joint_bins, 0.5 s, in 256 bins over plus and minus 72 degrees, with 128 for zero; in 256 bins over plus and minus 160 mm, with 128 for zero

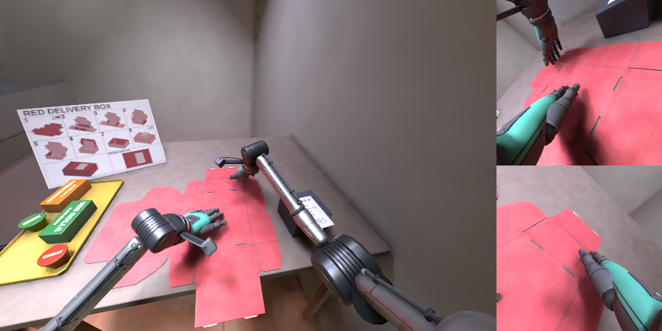R joints 53 5 -26 75 15 -91 20, 625 -96 831, -23 -1 -97, 97 6 -23, 31, tips 56 104 74, 27 143 97, 5 157 98, -18 145 97, -40 123 85. L joints 29 29 -39 122 25 -82 21, 455 53 810, -2 1 -100, -87 49 3, 31, tips 56 -104 74, 27 -143 96, 3 -156 98, -18 -146 97, -40 -123 85. Torso joints 218. Base. Head -10 26. Camera 166 -16 1284, 81 -16 -57, -18 -98 3

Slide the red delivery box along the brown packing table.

130 127 128 123 128 130 127 78 128 128 128 128 128 128 128 126 129 128 128 128 128 128 128 129 127 128 125 129 129 127 73 128 128 128 128 128 128 128 129 129 128 127 127 128 128 128 128 35 124 128 128 128
